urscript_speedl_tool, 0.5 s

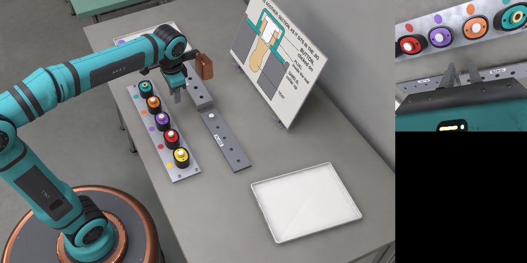R -115 1062 1017, 0 100 0, -40 0 92, 30. Camera 2003, -3 78 63, 100 4 0

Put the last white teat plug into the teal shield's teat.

speedl(in_tool([-0.143, -0.108, 0.066, 0.00, 0.00, 0.00]), a=5)
rq_move(186)
